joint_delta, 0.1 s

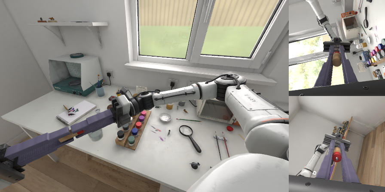R joints 84 55 -101 107 10 39 -38, 430 -6 312, 0 100 0, 26 0 -97, 23. L joints 86 57 -105 107 12 42 150, 430 24 311, 0 -100 0, 8 0 -100, 22. Torso joints 333. Base. Head -35 34. Camera 143 -51 580, 68 -47 -56, -57 -82 0

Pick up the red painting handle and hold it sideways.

R501499499500499500501477 L500501500501501499499478 B486501429
